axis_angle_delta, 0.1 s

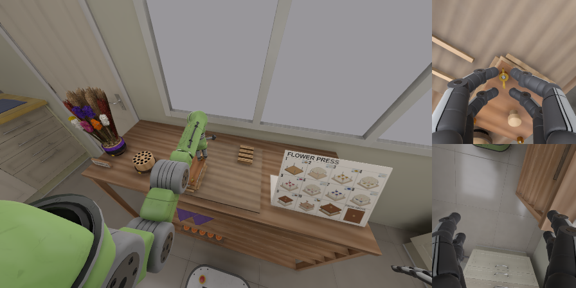R 237 -553 153, 0 0 -100, 98 22 0, 126, tips 18 -74 147, 18 74 147, -18 74 147, -18 -74 147. L 624 243 116, 0 0 -100, -86 -51 0, 17, tips 18 16 146, 18 -16 147, -18 -16 146, -18 16 147. Base. Camera 113 20 752, 69 18 -70, 25 -97 0

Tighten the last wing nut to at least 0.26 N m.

right position: 0.0 0.0 0.0; index: 0.0 0.0 0.0; middle: 0.0 0.0 0.0; ring: 0.0 0.0 0.0
left position: 0.1 0.0 -1.3; rotation: 0.01 0.02 1.00 4.1; gripper: 1.6; thumb: 0.0 0.0 -0.1; index: 0.0 0.0 0.0; middle: 0.0 0.0 0.0; ring: 0.0 0.1 0.0
base: 0.0 0.0 0.0
